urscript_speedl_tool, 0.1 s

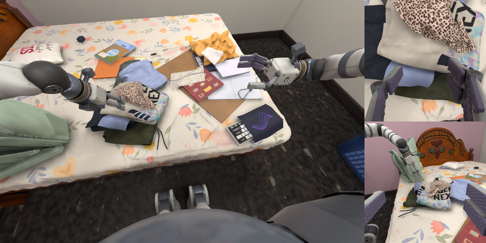R 207 287 337, -100 7 3, 4 10 99, 120. L -288 409 290, 3 94 35, 100 -4 3, 75. Camera 592, 0 89 46, 100 0 0

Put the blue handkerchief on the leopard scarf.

speedl(in_tool([0.000, 0.000, -0.001, 0.00, 0.00, 0.00]), a=5) # right
rq_move(0) # right
speedl(in_tool([-0.091, -0.113, -0.018, -0.15, -0.10, 0.60]), a=5) # left
rq_move(90) # left
